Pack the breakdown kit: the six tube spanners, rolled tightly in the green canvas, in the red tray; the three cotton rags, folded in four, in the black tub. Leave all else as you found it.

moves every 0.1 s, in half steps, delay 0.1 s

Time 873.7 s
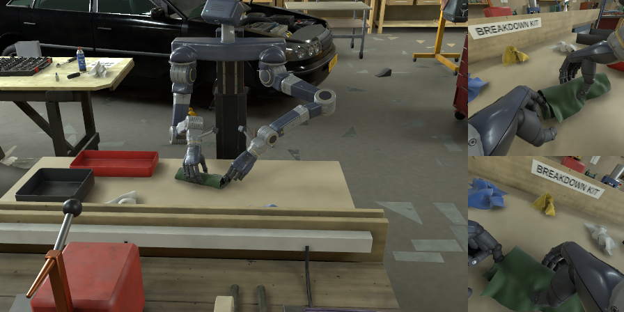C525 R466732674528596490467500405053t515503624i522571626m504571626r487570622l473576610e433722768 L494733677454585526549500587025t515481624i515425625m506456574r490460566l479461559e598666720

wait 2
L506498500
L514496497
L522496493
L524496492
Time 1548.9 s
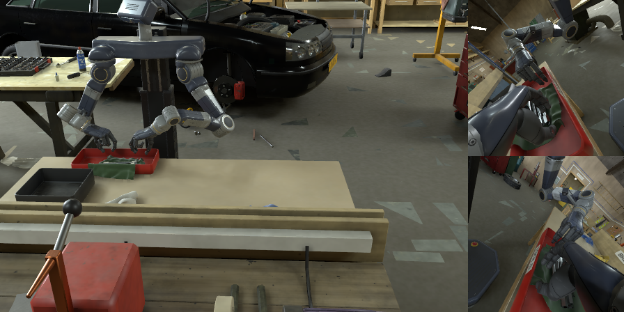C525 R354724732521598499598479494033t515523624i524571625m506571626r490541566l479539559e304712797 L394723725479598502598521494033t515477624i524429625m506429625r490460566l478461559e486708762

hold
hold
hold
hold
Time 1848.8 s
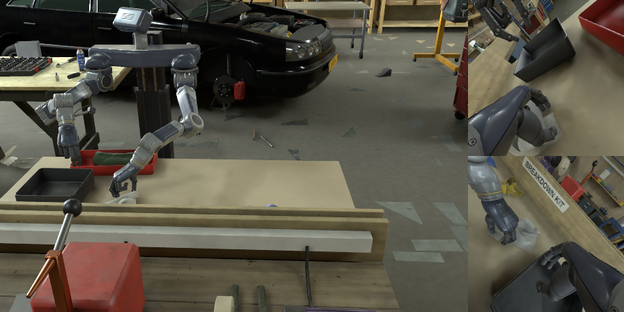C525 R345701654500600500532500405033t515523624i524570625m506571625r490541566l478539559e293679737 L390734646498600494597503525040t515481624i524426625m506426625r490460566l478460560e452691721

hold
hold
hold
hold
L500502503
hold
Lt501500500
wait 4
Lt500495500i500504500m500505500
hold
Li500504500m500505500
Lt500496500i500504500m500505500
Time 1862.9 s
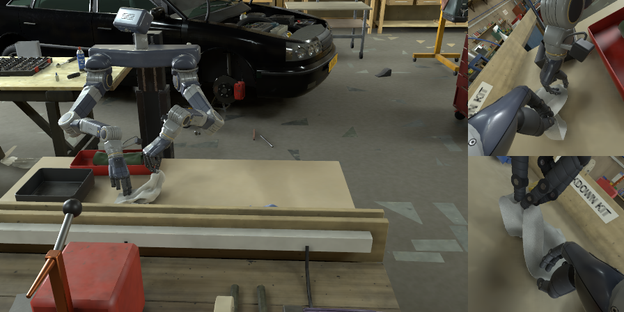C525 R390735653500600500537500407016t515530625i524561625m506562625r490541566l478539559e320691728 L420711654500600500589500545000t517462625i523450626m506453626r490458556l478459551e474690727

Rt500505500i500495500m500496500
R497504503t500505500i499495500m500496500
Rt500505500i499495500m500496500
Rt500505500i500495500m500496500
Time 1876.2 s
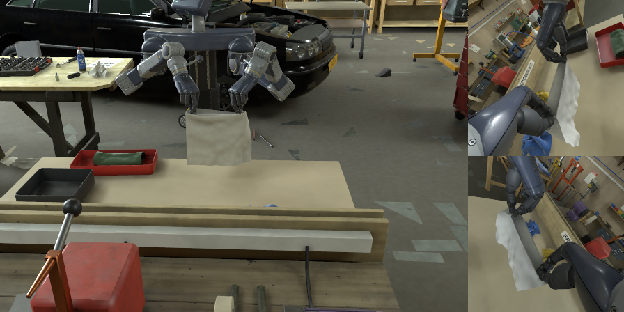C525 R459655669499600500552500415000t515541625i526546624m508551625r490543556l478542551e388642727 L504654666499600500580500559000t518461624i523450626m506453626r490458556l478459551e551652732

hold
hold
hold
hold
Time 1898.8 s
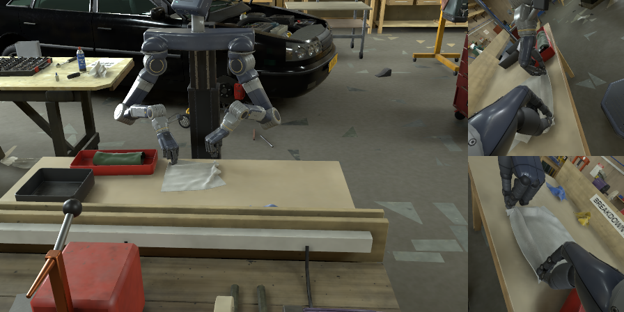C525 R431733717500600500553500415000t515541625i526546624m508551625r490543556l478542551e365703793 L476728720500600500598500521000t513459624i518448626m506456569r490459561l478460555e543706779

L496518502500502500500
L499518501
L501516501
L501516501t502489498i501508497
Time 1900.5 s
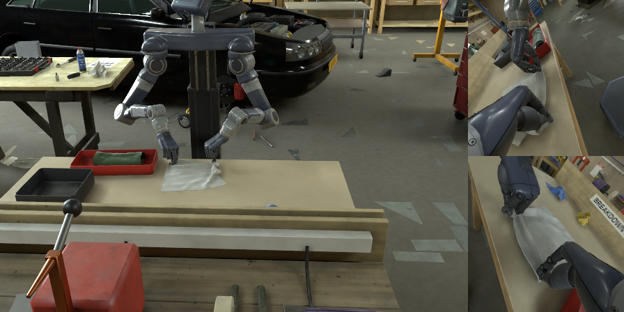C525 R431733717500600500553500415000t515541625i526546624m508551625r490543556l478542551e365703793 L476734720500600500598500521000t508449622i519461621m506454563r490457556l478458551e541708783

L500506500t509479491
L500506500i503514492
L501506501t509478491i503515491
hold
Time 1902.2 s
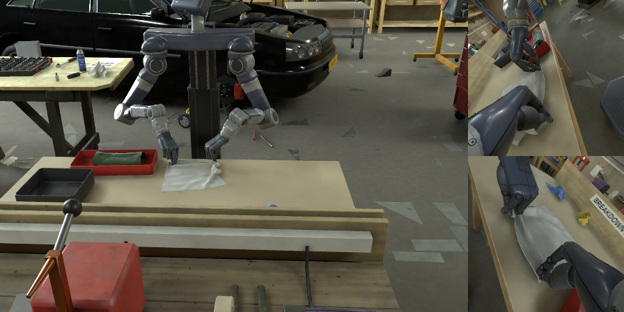C525 R431733717500600500553500415000t515541625i526546624m508551625r490543556l478542551e365703793 L477735720500600500598500520000t508447622i519460621m506453563r489457556l478458551e541708784

L516506501
L516506501
L516506501
L516504501
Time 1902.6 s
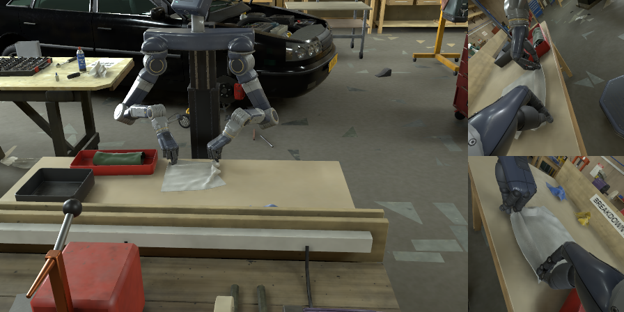C525 R431733717500600500553500415000t515541625i526546624m508551625r490543556l478542551e365703793 L480735720500600499598500520000t508447622i519461621m506453563r489457556l478458551e542708785

L516506501
L516506501
L517506502
L517506502
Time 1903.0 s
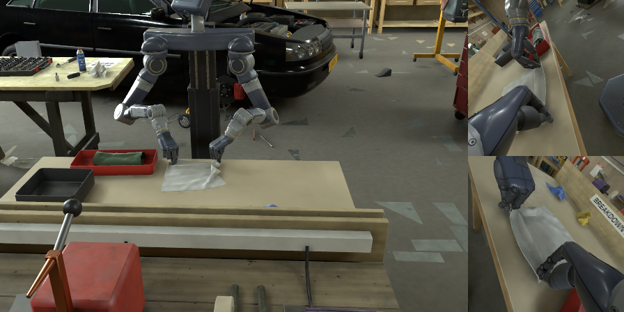C525 R431733717500600500553500415000t515541625i526546624m508551625r490543556l478542551e365703793 L482735720500600499598500520000t508447622i519461621m506453563r489457556l478458551e542708786

L516506501
L516506501
L517506499
L517506499
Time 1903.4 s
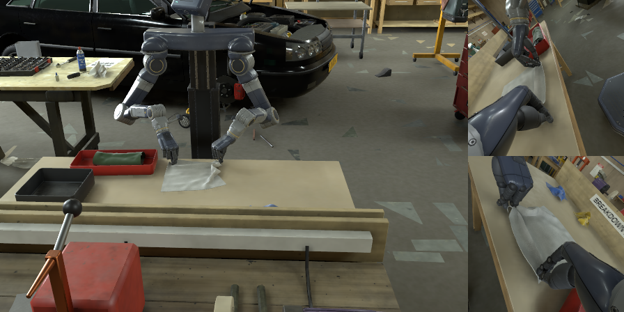C525 R431733717500600500553500415000t515541625i526546624m508551625r490543556l478542551e365703793 L485735720500600499598500520000t508447622i519461621m506453563r489457556l478458551e543708787

L513504501
hold
L504506501i503516491
hold
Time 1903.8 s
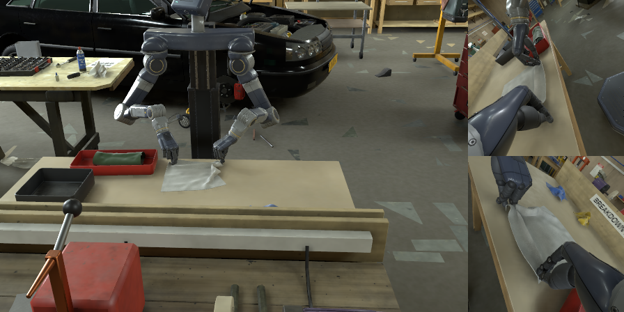C525 R431733717500600500553500415000t515541625i526546624m508551625r490543556l478542551e365703793 L485735720500600500598500520000t508447622i519460621m506453563r489457556l478458551e543708787

hold
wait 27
L509500502
L513492504
L514480502500494500500
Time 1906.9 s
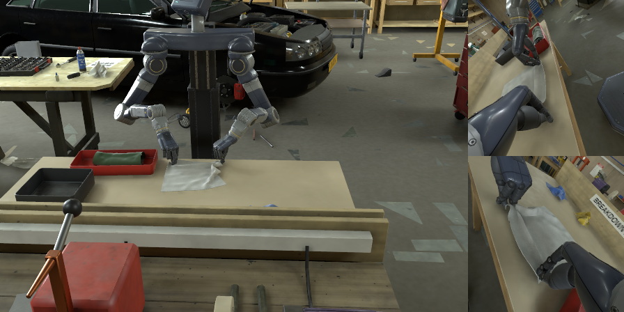C525 R431733717500600500553500415000t515541625i526546624m508551625r490543556l478542551e365703793 L486735720500600500598500520000t508448622i519460621m506453563r489457556l478458551e543708787

L511468500500488500500
L508466500500484500500
L507466498500480500500
L504468496500476500500
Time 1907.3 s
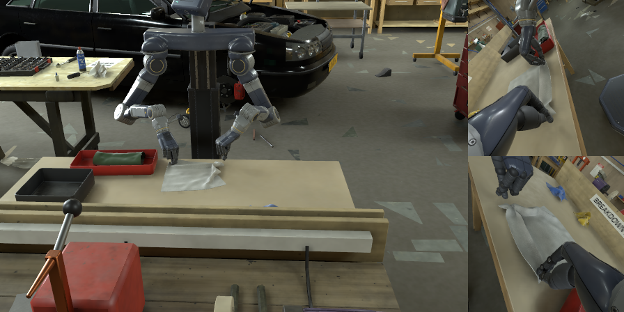C525 R431733717500600500553500415000t515541625i526546624m508551625r490543556l478542551e365703793 L489728719500600500595500530000t508448622i519460621m506453563r489457556l478458551e544708788

L501468493500474500500t507509502i498488504m500503503r500502503l501501503
L500468492500470500500m500503506r500502506l501502505
L497470492500468500500t506505501i499491503m500503508r500502507l501502506
L494472492500468500500t506503501i500493503m500501505r500501503l501501503
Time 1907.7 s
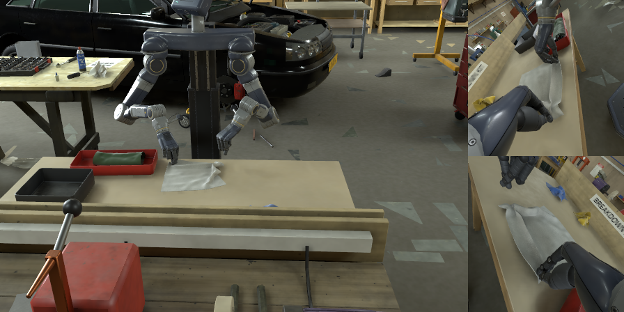C525 R431733717500600500553500415000t515541625i526546624m508551625r490543556l478542551e365703793 L489721717500600500587500549000t508451622i519459621m506456567r490459560l478460555e542708787

L495474490500472500500m500500501l501500500
L495480493500478500500i500493503r500500499
L498488496500486500500t505503501m500500499r500499499
L500494500500494500500i501494503
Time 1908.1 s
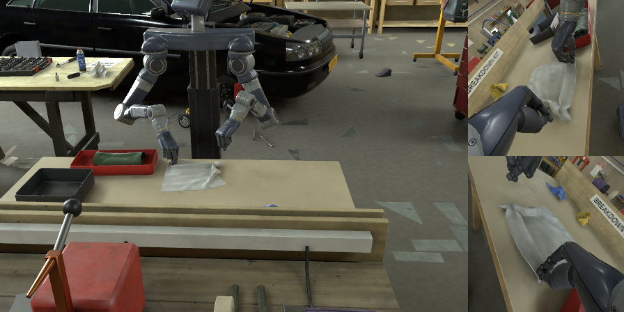C525 R431733717500600500553500415000t515541625i526546624m508551625r490543556l478542551e365703793 L488717715500600500576500565000t508451621i519459621m506456569r490459562l479460556e541708785

Lm500500499r500500499l500500499
Lt504504501
Lt503507502i500491503
Lt503506502m500501502r500500502l500500502
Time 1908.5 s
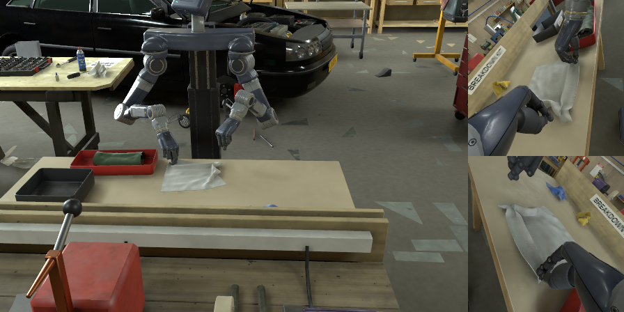C525 R431733717500600500553500415000t515541625i526546624m508551625r490543556l478542551e365703793 L488716715500600500575500566000t509451620i520458623m506456568r490459561l479460555e542708785

Lt502504502i501492503
Lt502511504i501486505m500501509r500500502
Lt501526505i503467505m499497526
Lt501543503i504452500m499467549r500500502l501500501
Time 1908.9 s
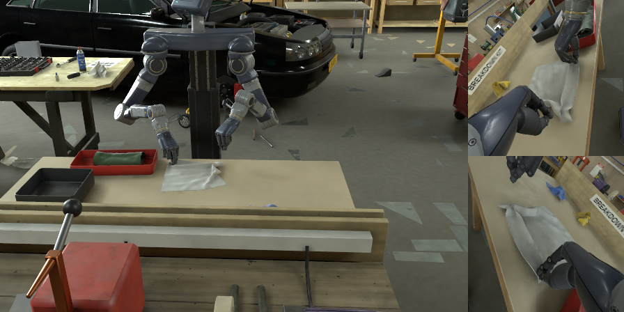C525 R431733717500600500553500415000t515541625i526546624m508551625r490543556l478542551e365703793 L488716715500600500575500566000t510460624i521445627m506458575r490459563l478460557e542708785

Lt503546498i505454496m500441544l500500502
Lt504533497i503470495m501444525r500500502l500500502
Lt503518497i501485496
Li500494498m501488499r500501501
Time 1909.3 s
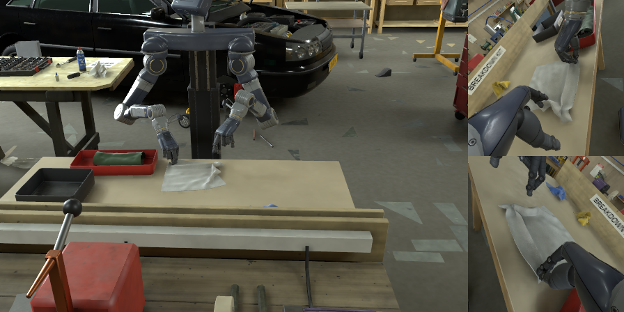C525 R431733717500600500553500415000t515541625i526546624m508551625r490543556l478542551e365703793 L488716715500600500575500566094t513509624i525397625m506400626r490459565l478460559e542708785

hold
Lm500498500
L499500501500498500500t501487501i499508501m500509500
L497502503500494500500t501483501i499512501m500513500
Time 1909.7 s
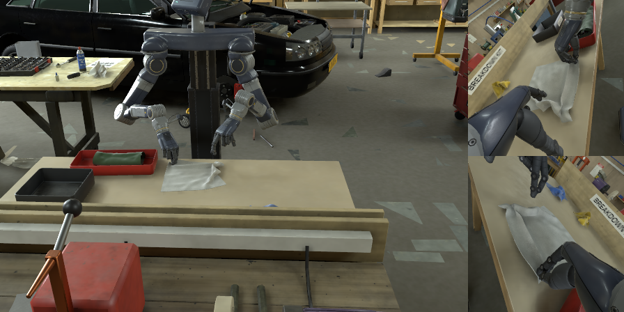C525 R431733717500600500553500415000t515541625i526546624m508551625r490543556l478542551e365703793 L488716715500600500575500566096t514512623i525394624m506394625r490460566l478460559e541708785

L497504506500490500500t501485501i499514501m500512500
L496506507499486499500t500487500i499512500m500512500
L495506509499484499500t500486500i500512500m500512500e484508518
L495506506500484500500t500487500i500511500m500512500e482508516
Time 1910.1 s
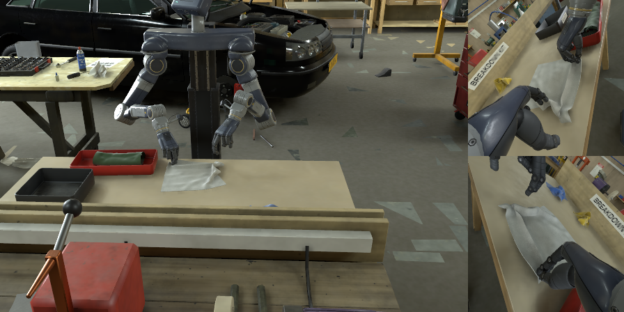C525 R431733717500600500553500415000t515541625i526546624m508551625r490543556l478542551e365703793 L487717716500600500569500573064t515491624i524412626m506411625r490460566l478460559e538710788

L497506506500484500500t500490500i500511500m500512500e477508517
L496506507500484500500t500498500i500510500m500510500
L495506509500484500500t500498500i500505500m500505500
L495506506500484500500t500502500i500501500m500501500
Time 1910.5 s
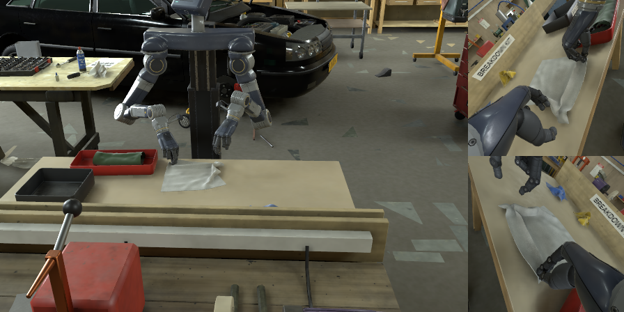C525 R431733717500600500553500415000t515541625i526546624m508551625r490543556l478542551e365703793 L486719717500600500559500581040t515481624i524426626m506426625r490460566l478460559e532712792

L495506506500484500500t501494499i500503499m500503499r500500499
L496506507499484499500t500498500i500502500m500502500r500500501
L497506506499484499500t500493499i500504499m500503499r500500499
L497506506500486500500t500501500i500499500m500499500r500500501
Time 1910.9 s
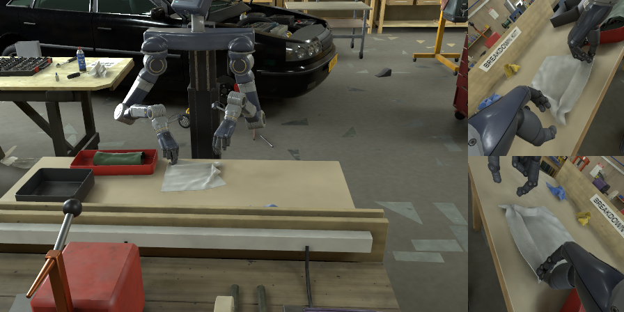C525 R431733717500600500553500415000t515541625i526546624m508551625r490543556l478542551e365703793 L485720718500600500549500587035t515478624i524428625m506428625r490460566l478460559e525714797

L497506506500486500500i500499500m500499500
L497506506500488500500m500499501
L497508506500490500500
L497510506
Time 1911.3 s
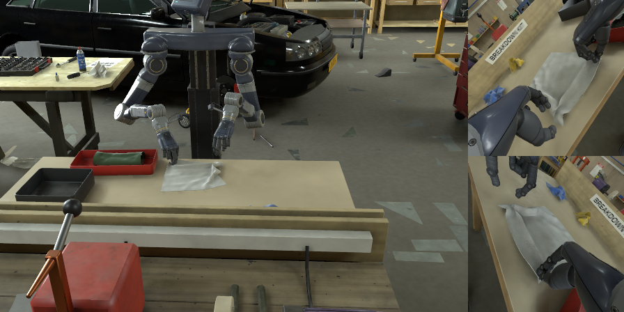C525 R431733717500600500553500415000t515541625i526546624m508551625r490543556l478542551e365703793 L484722719500600500540500592036t515479624i524428625m506427625r490460566l478460559e528713798

L499510504
L499510504500498500500
L499512504e525492499
L500512503500498500500e530492497
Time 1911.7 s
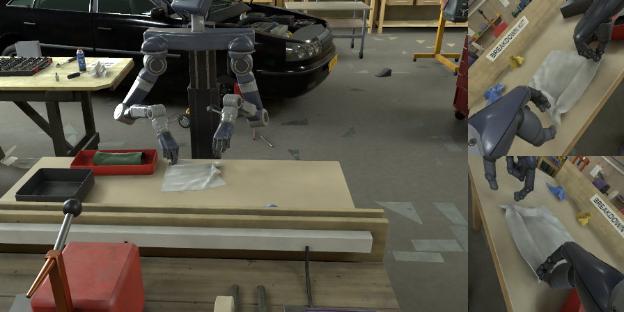C525 R431733717500600500553500415000t515541625i526546624m508551625r490543556l478542551e365703793 L484724719500600500538500593036t515479624i524428625m506428625r490460566l478460559e533712798

L500510503e527492495
L500508503500498500500e524492495
L500506503e524492495
L499504501e521492495
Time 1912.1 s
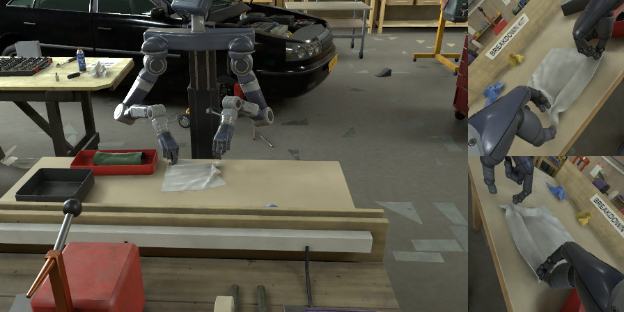C525 R431733717500600500553500415000t515541625i526546624m508551625r490543556l478542551e365703793 L484727719501600500537500593036t515479624i524428625m506428625r490460566l478460559e538710797

L499504501e514494497
Le507498498
hold
hold
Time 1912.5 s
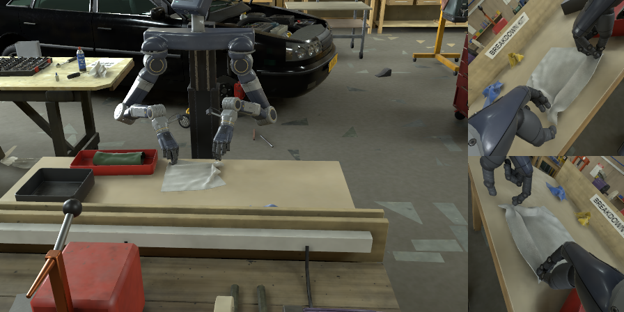C525 R431733717500600500553500415000t515541625i526546624m508551625r490543556l478542551e365703793 L484727719501600500537500593036t515479624i524428625m506428625r490460566l478460559e540709796

hold
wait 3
L500502503
L500506503
L501512501
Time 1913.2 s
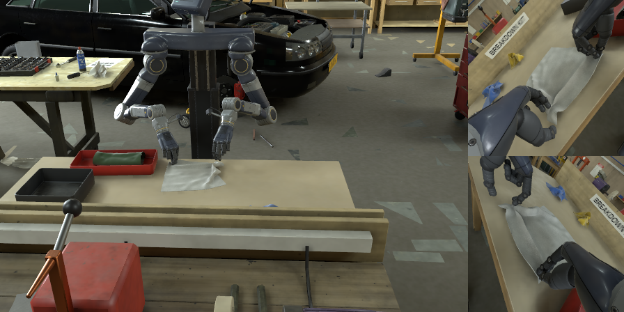C525 R431733717500600500553500415000t515541625i526546624m508551625r490543556l478542551e365703793 L484728719501600500537500593036t515479624i524428625m506428625r490460566l478460559e541709797

L501514501
L500514503499500501500
L500514503e523490499
L501514501e525488493
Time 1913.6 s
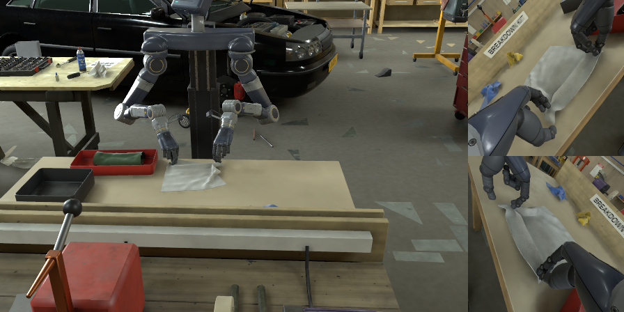C525 R431733717500600500553500415000t515541625i526546624m508551625r490543556l478542551e365703793 L484731719500600500536500593036t515479624i524428625m506428625r490460566l478460559e544707797

L500514503e521490492
L500512503e513494495
L501506501e504496498
hold
